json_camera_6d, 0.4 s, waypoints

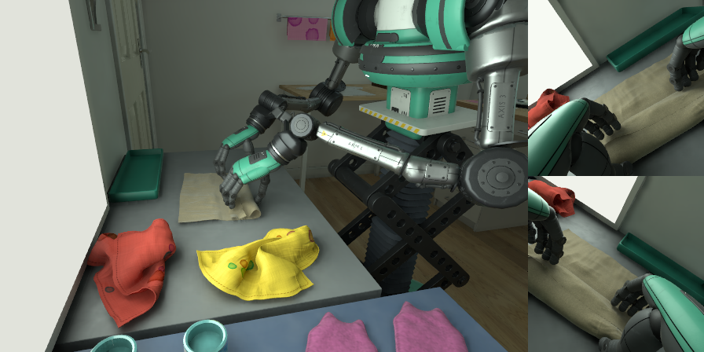R -77 -4 880, -4 98 21, -95 3 -32, 47, tips 15 16 124, 21 78 126, 4 78 125, -13 77 122, -28 80 110. L -44 50 751, -13 83 54, 98 4 18, 46, tips 15 -17 124, 21 -78 125, 4 -78 125, -13 -78 122, -28 -79 109. Base. Camera 1089, 2 -92 -39
{"right": {"position": [-0.077, -0.004, 0.880], "rotation": [0.324, 0.207, -0.923, -0.945, 0.033, -0.325], "gripper": 0.047, "thumb": [0.015, 0.016, 0.124], "index": [0.021, 0.078, 0.126], "middle": [0.004, 0.078, 0.125], "ring": [-0.013, 0.077, 0.122], "little": [-0.028, 0.080, 0.110]}, "left": {"position": [-0.044, 0.050, 0.751], "rotation": [-0.125, -0.557, 0.821, 0.983, 0.042, 0.177], "gripper": 0.046, "thumb": [0.015, -0.017, 0.124], "index": [0.021, -0.078, 0.125], "middle": [0.004, -0.078, 0.125], "ring": [-0.013, -0.078, 0.122], "little": [-0.028, -0.079, 0.109]}, "base": [0.000, 0.000, 0.000]}

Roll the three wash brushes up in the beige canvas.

{"right": {"position": [-0.076, 0.001, 0.882], "rotation": [0.327, 0.206, -0.922, -0.944, 0.040, -0.326], "gripper": 0.049, "thumb": [0.015, 0.015, 0.124], "index": [0.021, 0.079, 0.126], "middle": [0.004, 0.078, 0.125], "ring": [-0.012, 0.079, 0.122], "little": [-0.027, 0.081, 0.109]}, "left": {"position": [-0.042, 0.056, 0.754], "rotation": [-0.128, -0.555, 0.822, 0.985, 0.024, 0.170], "gripper": 0.048, "thumb": [0.015, -0.015, 0.124], "index": [0.021, -0.079, 0.125], "middle": [0.004, -0.078, 0.125], "ring": [-0.013, -0.079, 0.122], "little": [-0.028, -0.080, 0.109]}, "base": [0.000, 0.000, 0.000]}
